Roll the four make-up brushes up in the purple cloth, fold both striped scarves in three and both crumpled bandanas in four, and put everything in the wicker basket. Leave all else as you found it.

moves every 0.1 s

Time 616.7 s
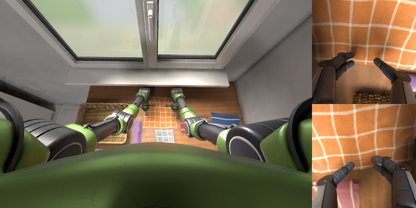C569 R539756337500600505501495600044t500469646i512530647m488530647e550652281 L479756339500600505499505400044t500532646i512470647m488470647e456649287 E500569

R500510497498502500500 L500509499498502500500
R501512497498503500500 L500512499498502500500
R501512497498502500500 L500512499498502500500
R501509497498502501500 L499509498498502500500
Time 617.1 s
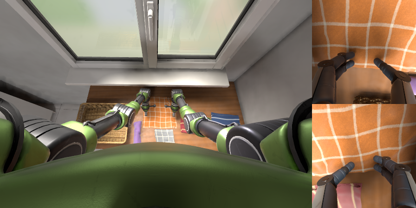C569 R539761337500600503503497600044t500469646i512530647m488530647e550650285 L479761339500600503497503400044t500532646i512470647m488470647e459645294 E500569

R500505497 L499505498
hold
hold
hold
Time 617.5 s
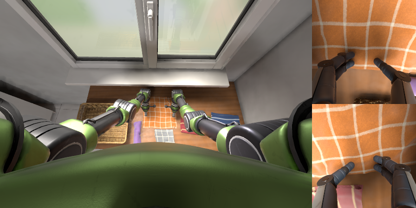C569 R539762336499600502504498600044t500469646i512530647m488530647e550649287 L479762339500600502496502400044t500532646i512470647m488470647e460643299 E500569

hold
hold
hold
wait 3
R500500499
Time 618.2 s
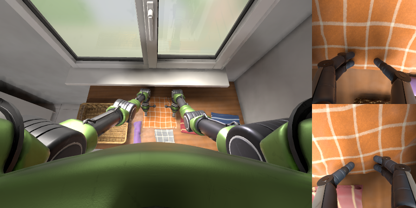C569 R539762336499600502504498600044t500469646i512530647m488530647e550649287 L479762339500600502496502400044t500532646i512470647m488470647e460643299 E500569

R500501499
R500502500 L499501499
R500503499 L499502499
R500503500 L500502499
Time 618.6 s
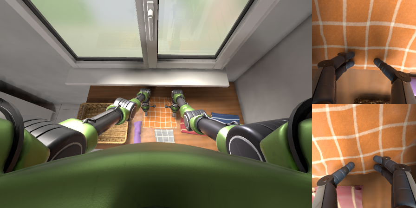C569 R539762336499600502504498600044t500469645i512530647m488530647e550649289 L479762339500600501496501400044t500532646i512470647m488470647e461641301 E500569

Lt500499500
hold
R500502499 Lt500499500
hold
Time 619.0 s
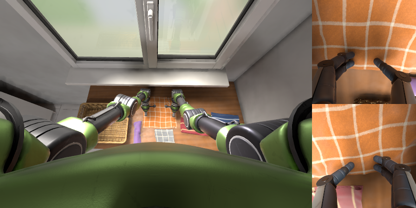C569 R539762337499600501504499600044t500468645i512530647m488529647e550648291 L479762339500600501496501400044t500531645i512470647m488470647e462639305 E500569

hold
Rm500501500
hold
Rt500504500i500495500m500496500 Lt500496500i500504500m500504500
Rt500505500m500495500 L499501499t500495500i500505500m500505500
Ri500495500m500495500 Li500505500m500505500
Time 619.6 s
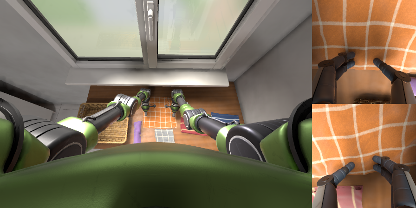C569 R539762337499600501504499600040t500470645i512527647m488527647e550648290 L479762339500600501496501400040t500530645i512472647m488473647e462639305 E500569

Rt500504500i500495500m500495500 L499500499t500495500i500505500m500505500
Rt500504500i500495500m500495500 Li500505500m500505500
Rt500504500i500495500m500495500 Lt500496500i500505500m500505500
R500501499t500504500i500495500m500495500 L500501499t500496500i500505500m500505500
